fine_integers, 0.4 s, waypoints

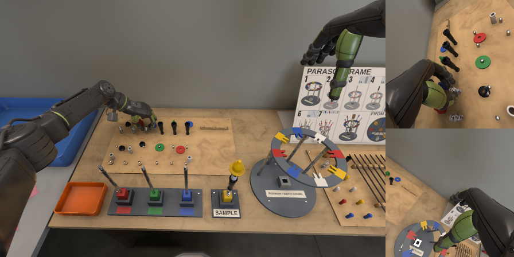R 423 -253 412, 0 0 -100, 100 0 0, 96, tips 15 -12 123, 21 106 124, 4 106 125, -13 107 122, -28 104 102. L 617 195 37, 0 0 -100, -32 95 0, 19, tips 15 -31 124, 23 -65 125, 6 -64 125, -10 -40 66, -22 -39 59. Base. Head 0 49. Camera 102 -1 618, 66 0 -75, 0 -100 0
42299,-25279,41171,-22211,-22189,13,9600,1493,-1203,12306,2112,10565,12424,394,10633,12532,-1256,10669,12163,-2815,10436,10223,61687,19503,3702,5072,-30965,2,1853,1505,-3065,12418,2344,-6468,12507,599,-6368,12480,-975,-4002,6576,-2171,-3905,5922,0,0,0,-12,8500

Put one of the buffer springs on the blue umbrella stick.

42269,-25290,41182,-22213,-22192,18,9600,1492,-1200,12307,2112,10562,12425,393,10631,12533,-1256,10666,12164,-2815,10434,10224,61655,19513,3433,5302,-30900,69,448,1514,-3798,12447,2370,-5743,12510,598,-5565,12514,-974,-4019,6670,-2150,-3952,5894,-5,5,0,-18,8495
